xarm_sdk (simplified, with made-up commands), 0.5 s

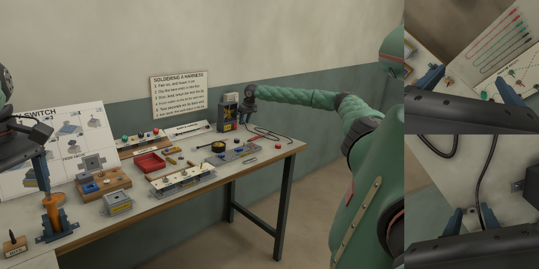R 562 -978 15, 19 -17 -97, 66 75 0, 42. L 753 311 262, 0 0 -100, 0 100 0, 110. Base. Camera 324 563 535, 30 -88 -37, -95 -31 -1
right.set_servo_cartesian([562.3, -978.2, 15.3, 180.0, 14.9, 138.8])
right.set_gripper_position(327)
left.set_servo_cartesian([753.4, 311.1, 262.4, 179.8, -0.1, -180.0])
left.set_gripper_position(850)
base.move(0.0, 0.0, 0.0)

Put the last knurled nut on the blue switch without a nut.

right.set_servo_cartesian([559.7, -974.7, 41.6, 179.8, 11.8, 138.7])
right.set_gripper_position(281)
left.set_servo_cartesian([753.4, 311.3, 262.4, 179.9, -0.1, -180.0])
